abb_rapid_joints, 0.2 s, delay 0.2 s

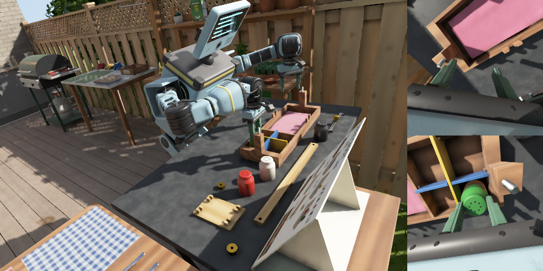R joints 129 40 -87 111 96 -95 71, 478 -161 899, 0 0 -100, 0 -100 0, 43. L joints 134 45 -81 109 103 -103 20, 478 209 969, 0 1 -100, -71 -70 0, 70. Torso joints 317. Base. Camera 966 -983 1425, -61 64 -47, 77 62 -17
T_ROB_R: MoveAbsJ [128.9,39.6,-87.2,110.9,96.3,-94.6,71.4], vmax, fine, tool0;
T_ROB_R: g_MoveTo 43.0;
T_ROB_L: MoveAbsJ [133.9,45.2,-81.4,108.8,102.8,-103.2,20.3], vmax, fine, tool0;
T_ROB_L: g_MoveTo 69.7;
Set_torso [316.8];
Set_base [0.0,0.0,0.0];

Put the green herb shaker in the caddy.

T_ROB_R: MoveAbsJ [128.2,39.6,-87.6,111.0,95.5,-94.1,71.5], vmax, fine, tool0;
T_ROB_R: g_MoveTo 37.4;
T_ROB_L: MoveAbsJ [133.8,45.2,-81.4,108.8,102.8,-103.2,20.3], vmax, fine, tool0;
Set_base [-0.1,0.0,0.0];
